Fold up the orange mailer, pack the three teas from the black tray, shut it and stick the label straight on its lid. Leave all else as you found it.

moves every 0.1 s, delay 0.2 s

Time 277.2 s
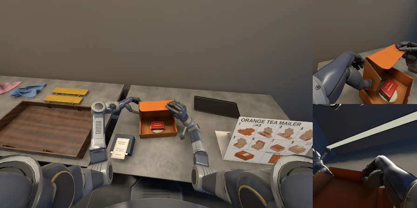C550 R519626349419485556502403476000t517540624i522552626m503552625r488550622l472550610e552633260 L474638355573568493467526409047t515484625i521422625m504422625r487422622l473420609e442632264 E500552

R500496500487500499500t500504499i501496499m500499499r501499499l501500500 Lt501501499
R500491500478499498500t501499500i501501500m499501500r500501500l501501500
R500488500473499498500t500497500i500502500m499502500r500502500l500502500
R500487500471500498500t500496500i501506501m500503500r500503500l500504500
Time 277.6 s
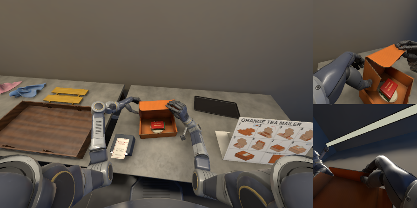C550 R519624349419493558500401488000t517540624i522554627m504553625r488552623l472551610e552633256 L474638355573568493467526409047t515484624i521422625m504422625r487422622l473420609e442632264 E500552

R500487500471500498500t500495500i500507500m500506500r501506500l500506500
R500488500473500498500t499487500i500518499m500513500r501512499l500517500
R501489501476501499500t499480500i500524495m500518500r500521500l501522499 Lt501499501
R506489501480503499500i499524495m501514500r500516499l500518500
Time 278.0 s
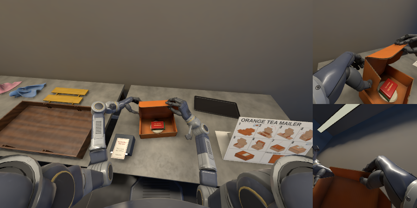C550 R519620350418520554496405530008t517535624i521559628m503558625r488556623l472556610e553634243 L474638355573568493467526409048t515485624i521422625m504422625r487422622l473420609e442632264 E500552

R520490500485506497500t499490500i500511499m501512500l501511500
R533492501490509494500t499496500i500501502r499507499l500507499
R541494502492510493500i500496502r499505500 Lt501499500
R540495503491507493500
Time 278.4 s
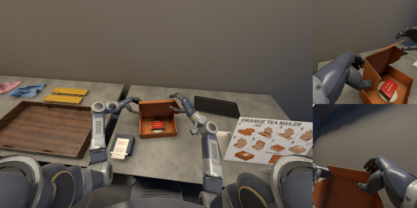C550 R525617350423538552496416554047t516517624i521582624m504576625r488574621l472577610e554633238 L474638355573568493467526409048t515485625i521422625m504422625r487422622l473420609e442632264 E500552

R531499507487501495500l500501500 Lt501499500
R521504511482495497500
R514509514479489497500
R510513516477486497500 Lt500499500
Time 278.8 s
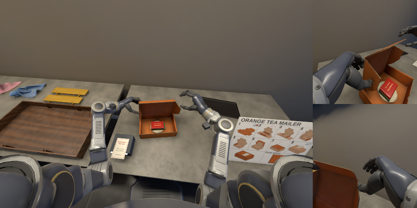C550 R540616353430553548492427568048t515516624i521578625m504578625r487578622l472581609e552634243 L474638355573569493467526409047t515484625i521422625m504422625r487422622l473420609e442632264 E500552

R506514514478485497500
R502517511481485497500
R497524507484484497500
R492529504487485497500
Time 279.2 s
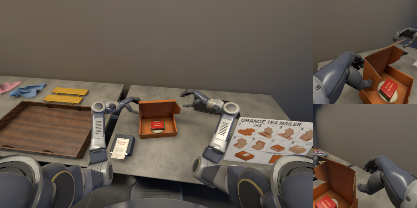C550 R544622358426565518476450584048t515516624i521578625m504578625r487579622l472581609e554631266 L474638355573569493467526409047t515484625i521422625m504422625r487422622l473420609e442632263 E500552

R488530502490487497500
R485525501493491498500
R482514499
R480505497 Lt501499499
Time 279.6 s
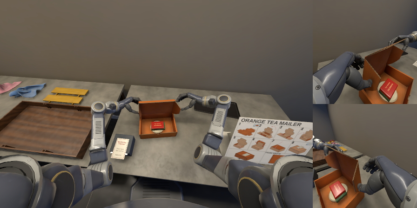C550 R540635359429569485454471584048t515516624i521578625m504578625r487579622l472581609e557627279 L474638355573569493467526409047t515484625i521422625m504422625r487422622l473420609e442632263 E500552

R482501497500500500500
R486499498
R489499498
R492499498t501501500
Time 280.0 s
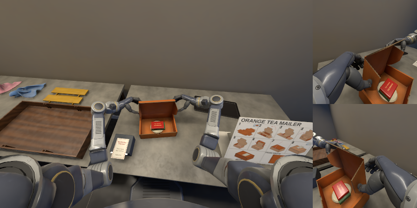C550 R532638359430569482452473584048t514515624i521578625m504578625r487579622l472581609e555628278 L474638355573569493467526409046t515484624i521422625m504422625r487422622l473420609e442632263 E500552

Lt501499501
Rt501502500
Ri500499501
Rt502502500 Lt501500500
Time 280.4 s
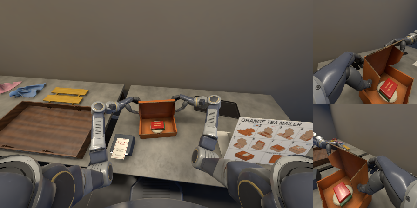C550 R530638358429569483453473584049t514515624i521578625m504578625r487579622l472581609e554628277 L474638355573568493467526409046t515484624i521422625m504422625r487422622l473420609e442632263 E500552

R499500497 L501500498501500500500
R499502494502500500500t502503500 L502502494503500500500
R500504490503500500500 L502505489504500500500
R501505488504500500500 L502506486504500501500
R500506487504500501500i500498499 L502507486505501501500
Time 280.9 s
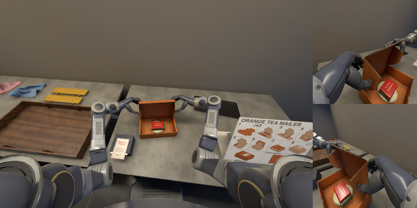C550 R530638357429569483453472583048t515515624i521578626m504578625r487579622l472581609e554629275 L474638354572569494466528410047t515484624i521422625m504422625r487422622l473420609e442632262 E500552

R500507487505500501500 L502508487505501500500t500501500
R501509488505500500500 L502509487505500500500
R501510488505500500500t501500500i501498500 L502509487505500500500
R500510487505500501500 L501510488505500500500
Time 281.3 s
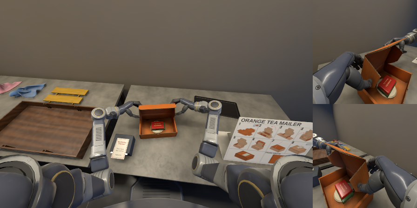C550 R530641353429569488453466581046t515517624i521578625m504578625r487579622l472581609e553631269 L475641349572570499466534412047t515484624i521422625m504422625r487422622l473420609e445633255 E500552

R500511488505500501500t500499500 L501510489505500500500
R501511489505500500500 L501510489505500501500i501502500
R501511490505500500500i499497500 L501511490505500501500
R500511491505500500500 L501511492505500500500t501500501
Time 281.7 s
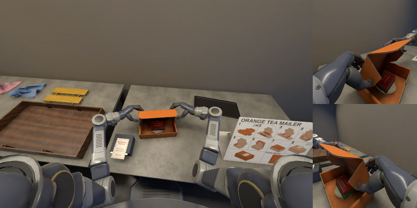C550 R530645348428569493453459579046t516517624i522579625m504578625r487579622l472581609e553632263 L475646344572570504466540415048t515484624i521421625m504422625r487422622l473420609e448634249 E500552

R500511493505500500500 L501511493505500500500i500503500
R500511494505500500500t501499501 L501510493505500501500
R500510495505500501500i499496500 L500510495505500501500t501499500i499503500
R500508495504500501500t501500500i499496499 L500508496504500500500
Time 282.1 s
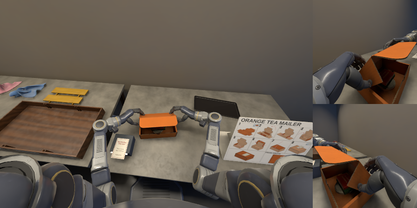C550 R530650345428570499453453575047t515516624i521579626m504578625r487579622l472581609e553633258 L476650341571569510465547419048t514485625i522421625m504422625r487422622l473420609e450634244 E500552

R500504497502500500500 L500505497t502498499
Ri500497499
hold
Rt502502500i500498500m500499500 Lt501498500
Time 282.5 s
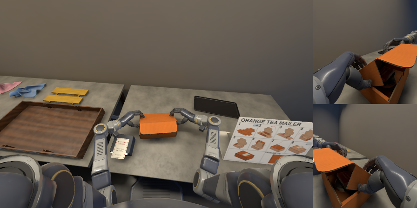C550 R531653344428569503454449572048t515514625i521577625m504579625r487579622l472581609e552634256 L476654340571569514465551422048t514485625i521422626m504422625r487422622l473420609e451634242 E500552

Ri500498500 L501501499
L501504499
R501497498499498498500t501503499 L501507499
R504488493497494493500t501503500 L501508499
R507478486495491488500i500501501 L501507499m500502501
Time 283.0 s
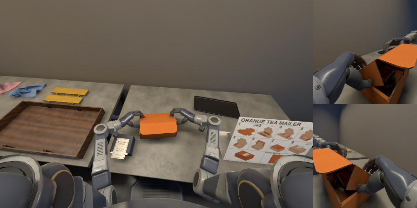C550 R531653344428569503454449572048t515514625i521577625m504578625r487579622l472581609e552634256 L476654340571569514465551421048t515484624i521422626m504421625r487422622l473420609e451634242 E500552

R508471479494489483500i500502501
R505468475494491480500t500499500i500502500 L502505499m500503500
R495471471496501477500 Lt498502500
R485475470500511474500 Lm500504499
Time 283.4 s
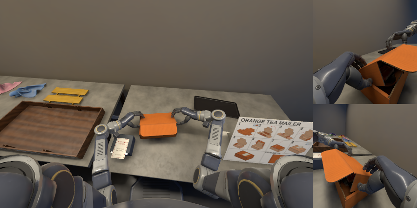C550 R534646338441580490437463568045t516517624i521577626m504578625r487579622l472580609e553633260 L476656340571569514465552422046t517482624i521422626m504420626r487421622l473420609e451634242 E500552

R476481472504517474500t499499500 Lt497503500
R468488479506520476500 Lt496503500
R460499489506522482500 Li499502499m500505499
R456509496506522488500 Lt495504500
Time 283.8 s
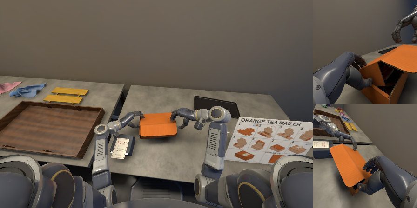C550 R529636326474596493438488577046t515516624i521578625m504578625r487579622l472580609e553634249 L476656340571569514465552422045t518482624i521422626m504421626r487421622l473420609e451634242 E500552

R458515498506518492500 Lt495505501r501501500
R467517499508514496500 Li500502500m500505500
R484514500512508501500 Lt494505500
R498510500517503505500 Lt494506500m500505499
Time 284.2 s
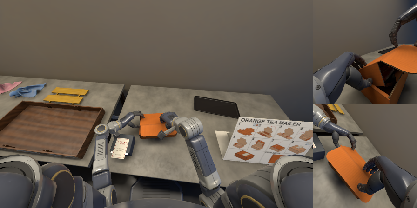C550 R512639324495600506461492592047t515516624i521578625m504578625r487579622l472580609e557634241 L476656341571569514465551422045t517482624i520423625m504421625r487421622l473420609e451634242 E500552

R503508500520500507500e525487455 Lt493507500m500505499
R503507501520499508500t501502500 Li501500500r499500500
R503507503517500506500 Lt493508500i501499500
R503507505513501505500 Li500498500
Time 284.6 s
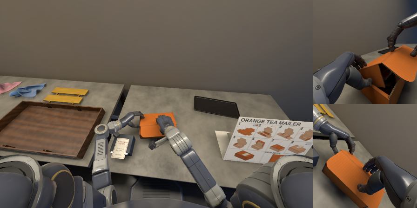C550 R507643325491595530469469590049t514514624i521578625m504578625r487579622l472581609e565630228 L476656341571569514465551421043t517481624i520424625m504422626r488422622l473420609e451634242 E500552

R502507506510500504500t501503500 Lt493509500
R502506507509500503500t501504500 Lt493510500
R501505509508501502500 Lt492510500
R501506510506501502500t501505500 Lt492511500m500504499
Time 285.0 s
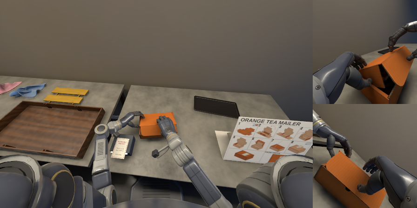C550 R508645326484587547471450582049t515513624i521578625m504578625r487579622l472581609e569626218 L476656341571569514465551421044t516481624i521423625m504422626r487422622l473420609e451634243 E500552

R501505511506500502500t501506500
R502504510505500502500 Lt492512500
R502502507t502507500 Lm500503499
R502501505t502507499
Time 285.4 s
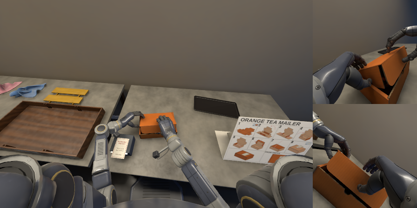C550 R507647330480580556473440576049t514513625i521578625m504578625r487579622l472581609e566625216 L476655341571569514465551421044t515482624i521422625m504423625r487422622l473420609e451634243 E500552

Lt492513499
Lm500502499
Lt492513499
R501505504499501499500 Lt492514500m500502500
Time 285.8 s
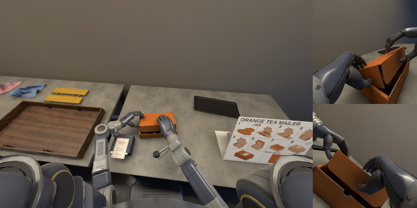C550 R507648331479579558473439574047t515516624i521578625m504578625r487579622l472580609e565625215 L476655341571569514465551421044t515482624i521422625m504423625r487422622l473420609e451634243 E500552

R501510503496501498500t502505500
R501512503494502498500 Lm500501500
R502512503493502498500
R502510502491501497500t500502501 Lt492515499m500499500
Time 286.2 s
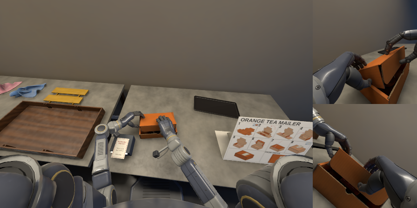C550 R507650330480581555472442577045t516518624i521578625m504578625r487579622l472580609e566626216 L476655341571569514465551421044t515482624i521422625m504424625r487422622l473420609e451634243 E500552

R502508501490501496500 Lt492516499m500498500
R501507499489501495500
R501506498488501495500 Lt492517499
R501505496487500495500t499506499i500498501
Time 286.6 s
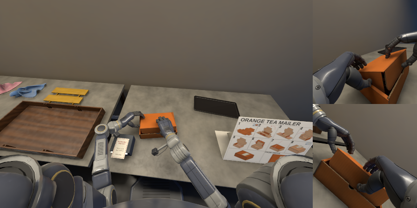C550 R507653329484588544471453583050t516514625i521579625m504579625r487579622l472580609e567628221 L476655341571569513465551421044t515482624i521422625m504423625r487422622l473420609e451634243 E500552

R501505494487500495500i501497501
R501505491488500496500t499500499m500496499 Lt492517499
R501504490488500496500t499497500m500495499 Lt492517499
R501506491486500495500t499496500i500495499 L500505498
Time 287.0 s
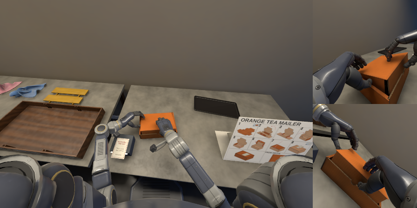C550 R507654327490595529469469590046t516520624i521580626m504581626r487579622l472580609e566630226 L476655341571569513465551421045t516483624i521422625m504423625r487422622l473420609e451634242 E500552

R501510492484500494500m500495499 Lm500500501
R501513493484500494500i500494499m500494499
R501515493485500494500t500499500
R502515493488500496500i500492499m501492499
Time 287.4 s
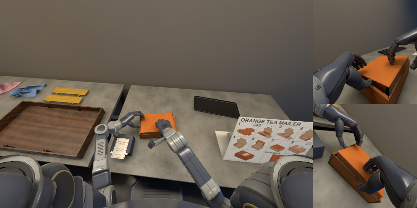C550 R507655324496599512468487594050t515516624i521581626m503581625r487579622l472580609e563632232 L476655340571569513465551421046t515483624i521422625m504422625r487422622l473420609e451634242 E500552

Lt492515500
Rm500501500 Lt492514500
Rm500504501
Lt493513499
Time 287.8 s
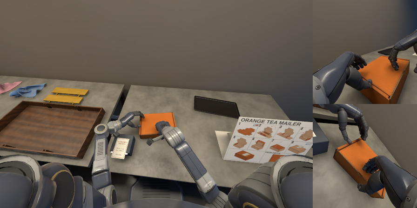C550 R507659321500600501468499595044t515516624i521575625m504574624r487579622l472580609e561633237 L476655341571569513465551421047t515484624i521422625m504422626r487422622l473420609e451634242 E500552

Ri499500501 L497503498
L493499498
R501496500i499502501m500503501 L490492498
R503490499i500503500 L490486497
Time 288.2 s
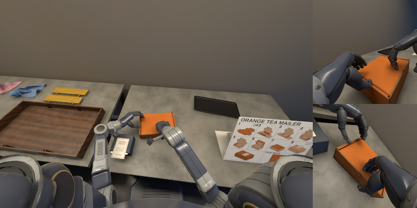C550 R508659321500600500468500595044t515516624i521574625m504577625r487579622l472580609e560633237 L475655340571569513465551421047t515484624i521422625m504422626r487422622l473420609e451634242 E500552

R505483499i500503500m500501500 L491481496501500500500t503494501
R508479499m500499500 L491480494t506489501
R516478502502497501500 L488480491501498501500t506489501
R525480506505493503500 L485481489501495502500
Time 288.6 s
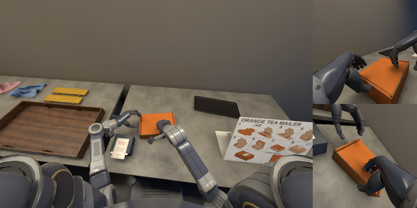C550 R509654321500600500468500595047t515516624i521577626m504579626r487579622l472580609e560633237 L471649339571569514465551421056t510493624i521422625m504422626r487422622l473420609e451634242 E500552

R537482510509489506500 L482482486502491503500
R548483513512485508500 L480482483503488504500
R554484516515482510500 L480483482504486505500
R555486518516481510500 L480484483504485505500
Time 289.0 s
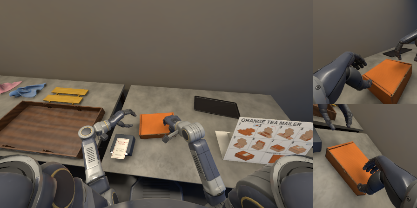C550 R522646325493599509456489589047t515516624i520577626m504578626r487579622l472581609e559632233 L464641334566571522471552419047t515485624i521422625m504422626r487422622l473420609e454633238 E500552

R551487519515482509500 L481485484504486505500
R545488518514484509500 L482487486503487505500e521491483
R530491512511488506500 L487491490502491503500
R513495504 L495496495
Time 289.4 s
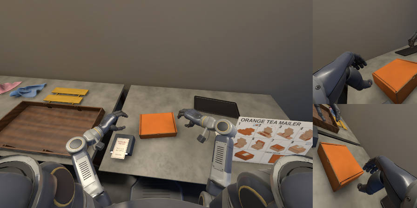C550 R544640334474593526439463570047t515516624i520577626m504578626r487579622l472581609e553633237 L454634328554574540485555418047t515484624i521422625m504422626r487422622l473420609e462630228 E500552

hold
R498499498500500500500
hold
hold
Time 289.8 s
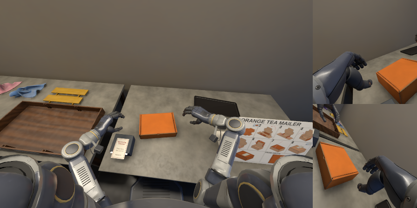C550 R550638336469590531435456562047t515516624i520577626m504578626r487579622l472580609e551634246 L452633326550575544489556418047t515484624i521422625m504422626r487422622l473420609e466628225 E500552

hold
hold
R499500499
L499500499
R500500499
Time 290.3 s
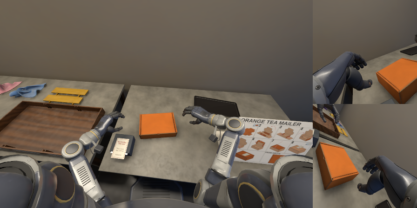C550 R549638336468590530435456562047t515516624i520577626m504578626r487579622l472580609e551634246 L452633326550575543489555418047t515484624i521422625m504422626r487422622l473420609e466629225 E500552

hold
R500500500
hold
Lt500503501i501495502m500498500r500502499
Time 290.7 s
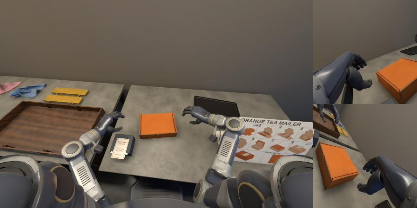C550 R549638336469590530435456562047t515516624i520577626m504578626r487579622l472580609e551634246 L451633326550575543489556418047t515484624i521422625m504422626r487422622l473420609e466629225 E500552

Lt500512501i501487502m501490501r501516493l501506500
Lt500521500i502478500m502480501r501531477l504528490
Lt501523498i502478498m502475500r502535454l507541469
Lt501517497m502481498r503521456l505532455
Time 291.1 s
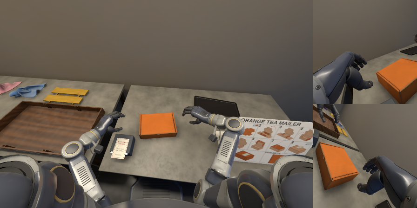C550 R549638336469590531435456562047t515516624i520577626m504578626r487579622l472580609e551634246 L451633326550575543489556418061t514491626i521413627m504417626r488431618l473423609e466629225 E500552

Lr502507472l502513462
Ll500502482
Lm500499500r500500495l501500494
Lr500500496l501499497
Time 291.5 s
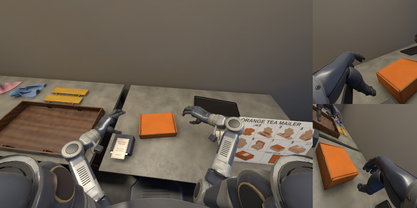C550 R549638336469590531435456562047t515516624i520577626m504578626r487579622l472580609e551634246 L451633326550575543489556418096t515511623i523395624m506394625r490460571l478461564e466629225 E500552

Lr500500498l501500498
Lr500500499l500500499
Ll500500499
hold
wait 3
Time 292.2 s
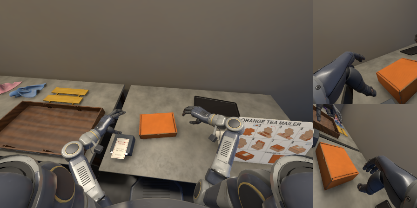C550 R549638336469590531435456562047t515516624i520577626m504578626r487579622l472580609e551634246 L451633326550575543489556418096t515512623i523395624m506394625r490460566l479461559e466629225 E500552

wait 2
B493496502
B479490504
B466483507
B458480508
B458480508
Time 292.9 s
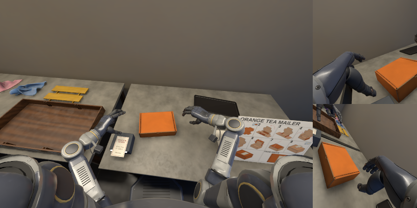C551 R550638335469590530435457562047t515516624i520577626m504578626r487579622l472580609e552634245 L452633325551575543489555417096t515512623i523395624m506394625r490460566l479461559e466628224 E500552

B466483507
B480490504
hold
hold
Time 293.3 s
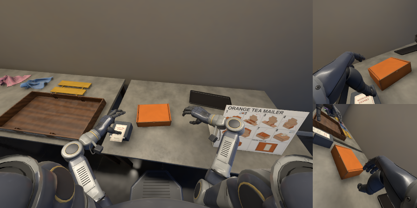C550 R549638338468590531435455562047t515516624i520577626m504578626r487579622l472580609e550634250 L451632327550575544488556418096t515512623i523395624m506394625r490460566l479461559e464629230 E500552

L497502504500500500500
hold
hold
hold
